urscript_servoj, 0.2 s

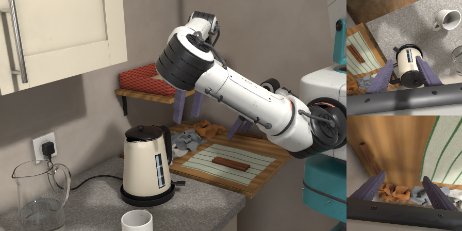R joints 36 16 -10 89 19 -88 6, 645 -271 51, 55 4 -83, -7 100 0, 98. L joints 146 50 -118 114 -65 85 -124, 426 229 309, 26 0 -97, 0 100 0, 60. Torso joints 404. Base. Camera -338 956 672, 71 -63 -33, -67 -74 -4
servoj([0.6227, 0.2862, -0.1792, 1.5512, 0.3281, -1.5307, 0.1111]) # right
rq_move(59) # right
servoj([2.5485, 0.8747, -2.0642, 1.9819, -1.1360, 1.4781, -2.1609]) # left
rq_move(135) # left
set_torso([0.404])
set_base([0.000, 0.000, 0.0000])

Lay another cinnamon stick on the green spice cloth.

servoj([0.6526, 0.3197, -0.1496, 1.4651, 0.3512, -1.4668, 0.0642]) # right
rq_move(48) # right
set_base([0.000, 0.000, -0.0001])
